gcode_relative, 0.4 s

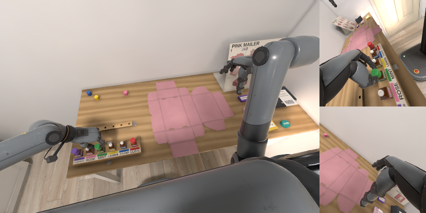R 436 -382 320, 0 0 -100, 100 0 0, 96, tips 17 -13 122, 29 106 123, 6 107 125, -18 107 121. L 373 228 94, -3 4 -100, -16 99 4, 9, tips 16 -28 123, 25 -63 125, 6 -45 64, -14 -43 57. Base. Camera 119 -16 712, 54 -12 -83, -21 -98 0

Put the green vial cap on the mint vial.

T2 G91 G1 X-1.9 Y-3.3 Z-0.4 A-0.1 B-0.3 C-43.6 S0.0
